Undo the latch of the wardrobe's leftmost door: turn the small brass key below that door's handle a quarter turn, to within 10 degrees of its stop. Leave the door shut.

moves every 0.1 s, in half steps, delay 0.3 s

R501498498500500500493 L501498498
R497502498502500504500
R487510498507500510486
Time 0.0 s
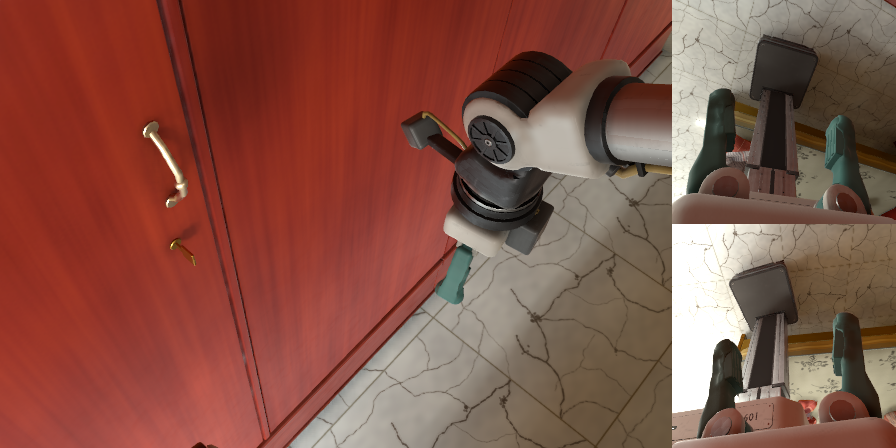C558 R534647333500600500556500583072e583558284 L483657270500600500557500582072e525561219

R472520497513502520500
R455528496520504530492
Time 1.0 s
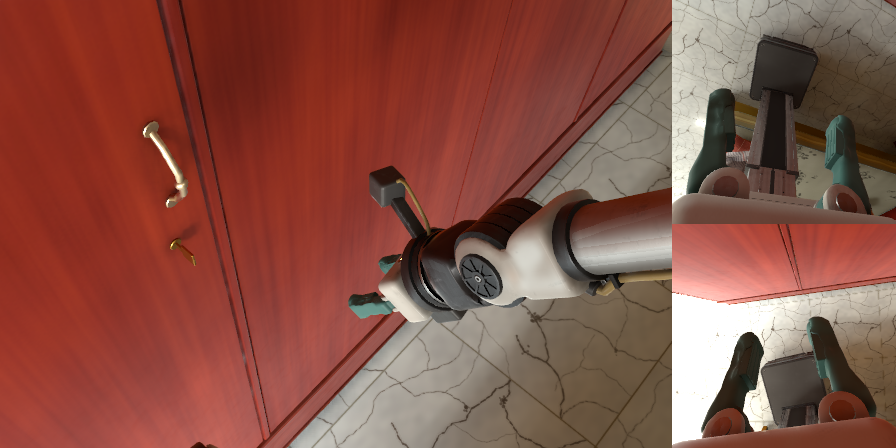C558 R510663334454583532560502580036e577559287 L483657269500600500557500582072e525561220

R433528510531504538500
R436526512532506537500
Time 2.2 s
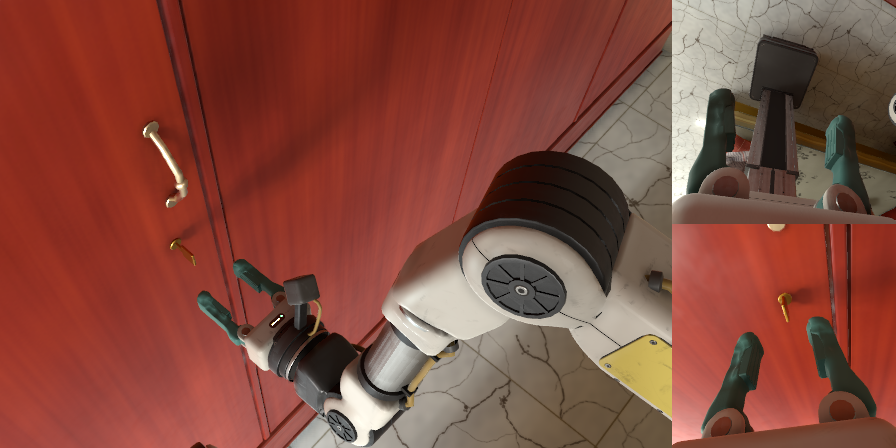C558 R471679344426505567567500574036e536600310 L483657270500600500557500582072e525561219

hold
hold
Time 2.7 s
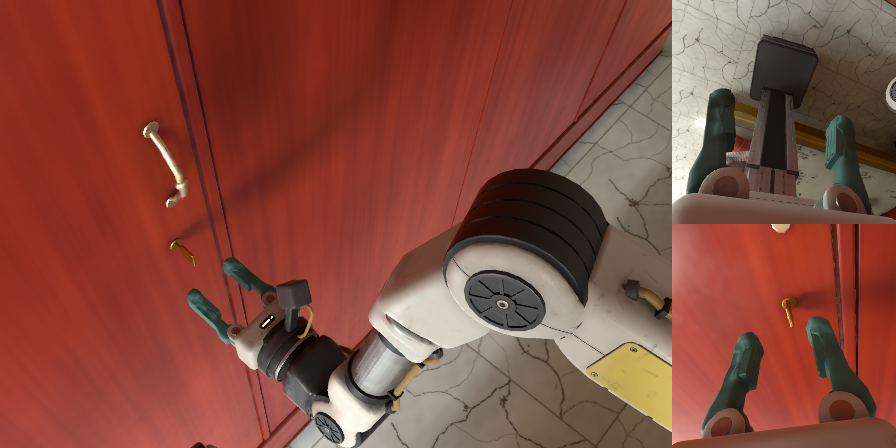C558 R469679345426500568568500574036e534605310 L483657270500600500557500582072e525561219

R504496498
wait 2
R499498502500500500494
R489500512
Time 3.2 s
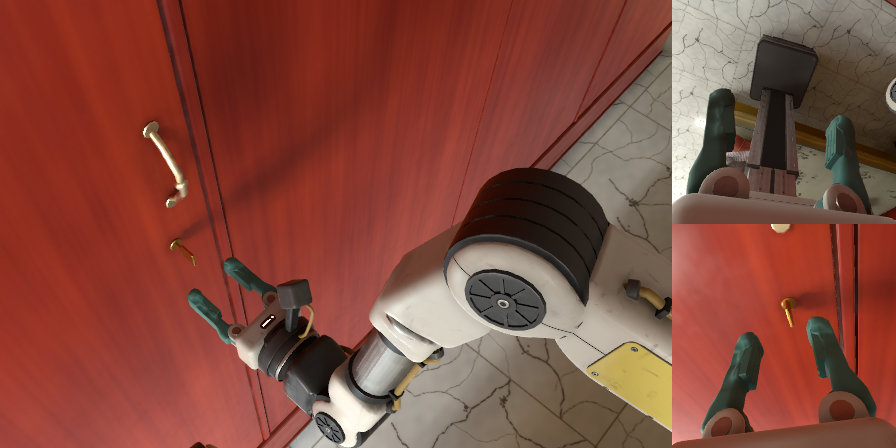C558 R470679345426500568568500574036e534605310 L483657270500600500557500582072e525561219

R479502524500500500486
R472502534
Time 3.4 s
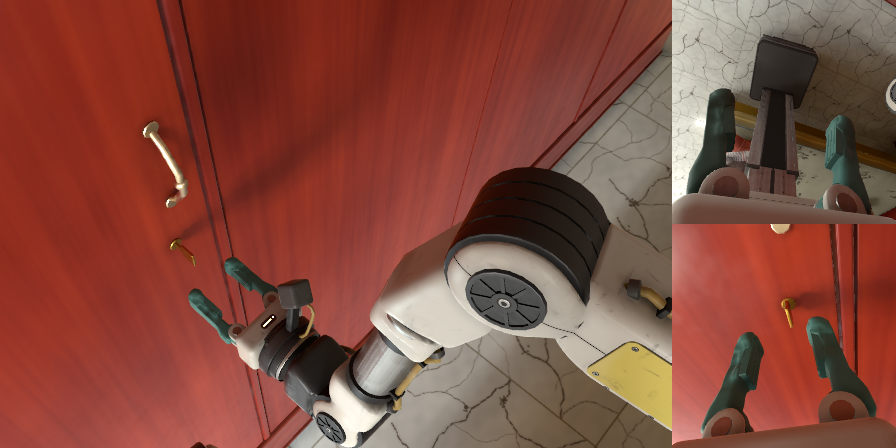C558 R470679345426500568568500574036e534604310 L483657269500600500557500582072e525561219

R468500536500500500496
R474500528
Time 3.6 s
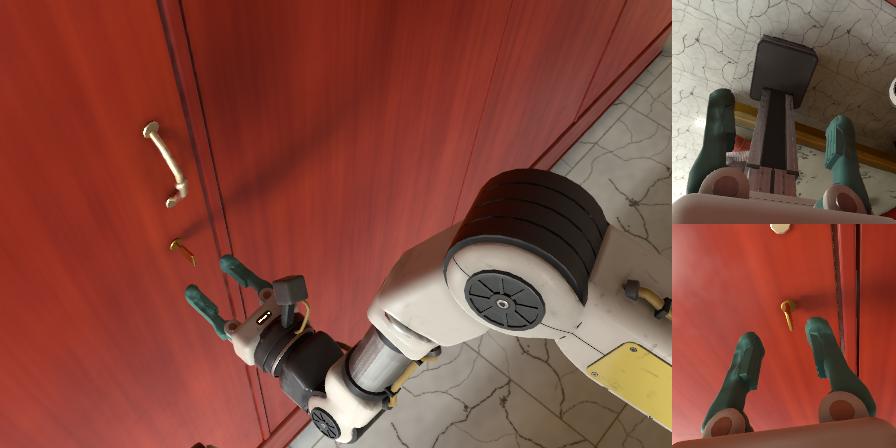C558 R468679346426500568568500574026e534605311 L483657269500600500557500582072e525561219

R482500517
R492496507
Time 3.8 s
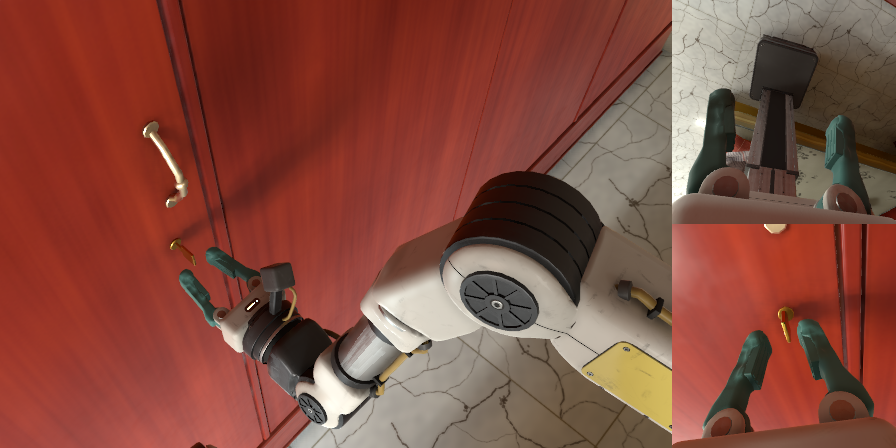C558 R464680351426500568568500574018e533607311 L483657270500600500557500582072e525561219

R499496502
hold
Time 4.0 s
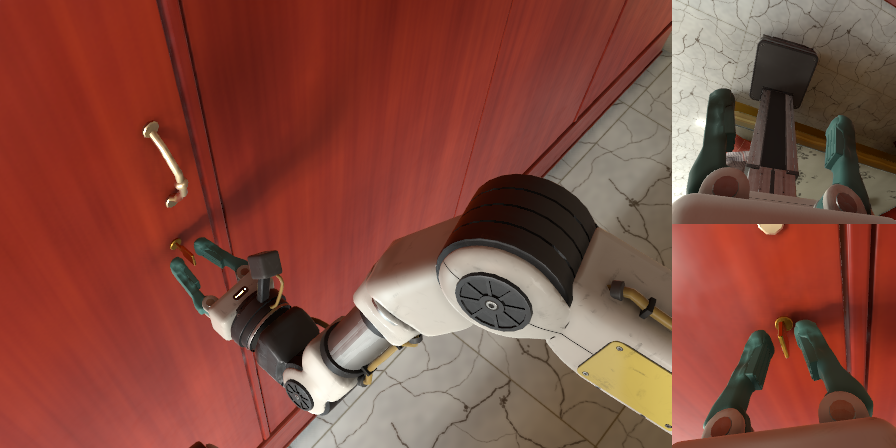C558 R462680354426500568568500574018e533608312 L483657270500600500557500582072e525561219

R501498498500500500482
hold
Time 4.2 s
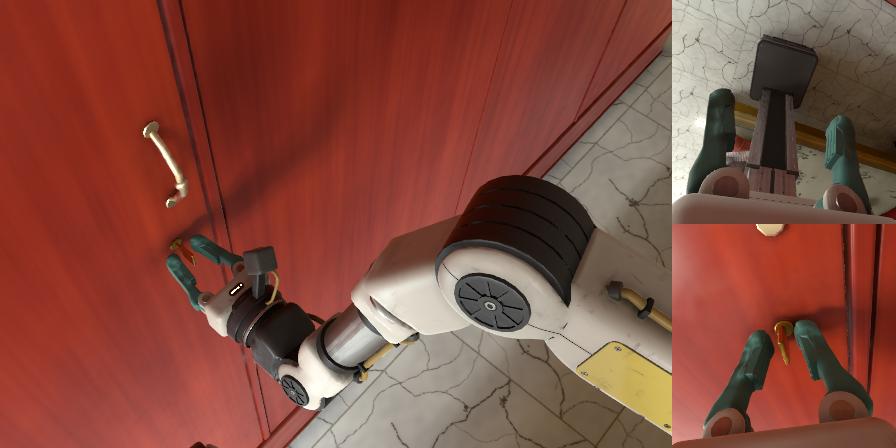C558 R461680354426500568568500574018e533609312 L483657270500600500557500582072e525561219

hold
hold
hold
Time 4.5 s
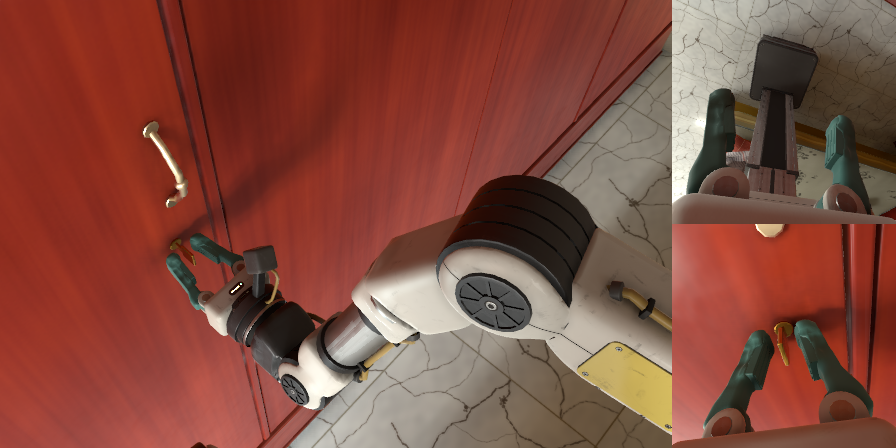C558 R461680354426500568568500574018e533609312 L483657270500600500557500582072e525561219

hold
R501498498496500505500
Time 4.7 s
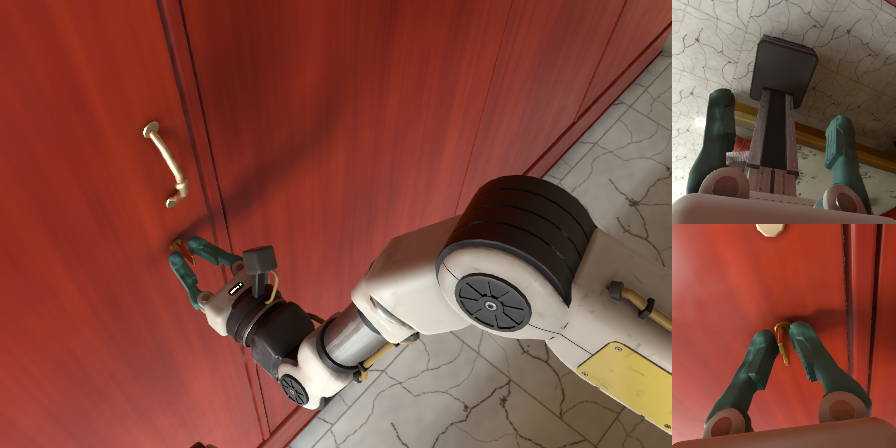C558 R461680354426500568568500574003e533609312 L483657270500600500557500582072e525561219

R501498498478500519500
R501498498458500539500
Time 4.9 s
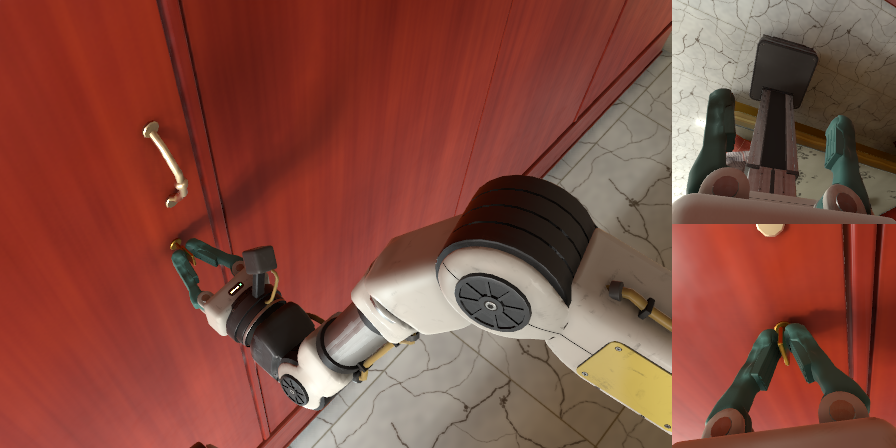C558 R461680354426500568568500574003e533609312 L483657270500600500557500582072e525561219

R501498498437500558500
R501498498424500571500
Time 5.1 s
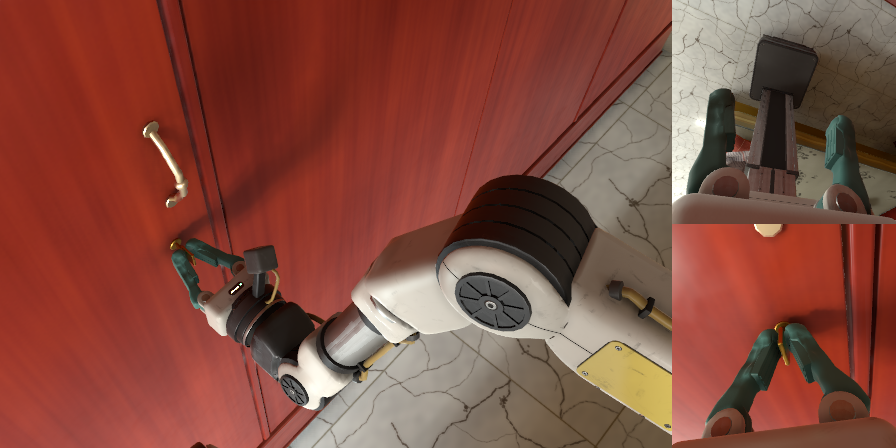C558 R461680354426500568568504574003e533609312 L483657269500600500557500582072e525561219

R501498498419500574500
R501498498420500573500
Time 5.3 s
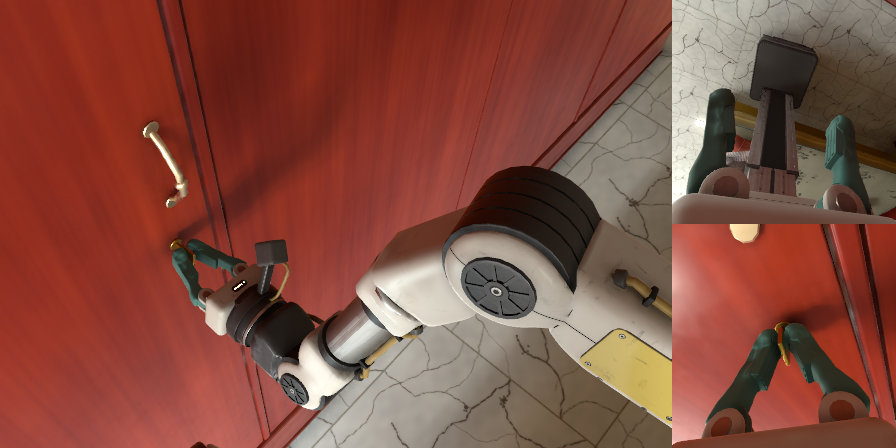C558 R461680354426500568565528571003e535609314 L483657270500600500557500582072e525561219

R501498498422500571500e535526544
R501498498427500568500
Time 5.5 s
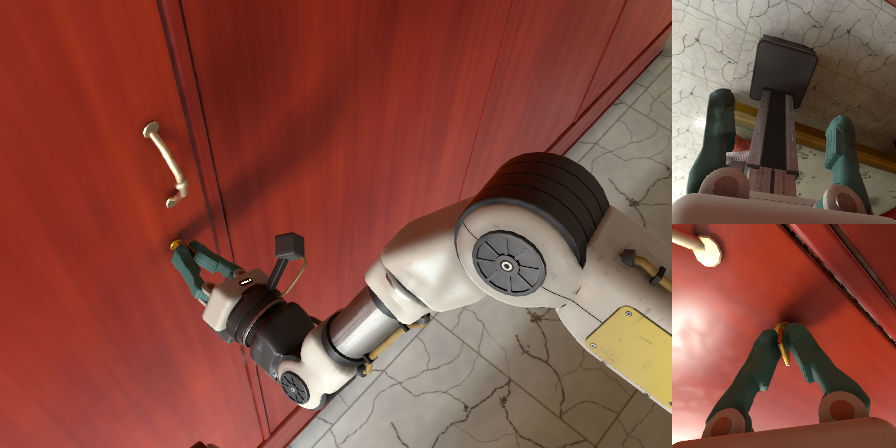C558 R461680354426500568553563557003e537611318 L483657270500600500557500582072e525561219

R500498497444500551500
R500498497464500535500
